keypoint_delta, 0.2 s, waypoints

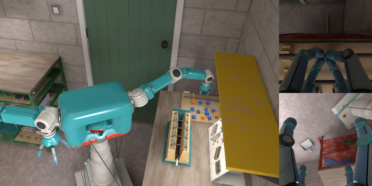R -402 998 790, 0 100 0, 93 0 36, 126, tips 0 -73 123, 72 0 123, 0 72 123, -72 0 123. L 528 1249 1571, 5 97 24, 82 -18 54, 8, tips 0 10 121, 11 0 122, 0 -11 122, -10 0 122. Base. Camera 1287, 1 62 78, 100 -1 0

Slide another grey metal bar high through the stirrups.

R500500500 L500496500494501495507499504t500472476i461500460m500538461r540500459 B500500500
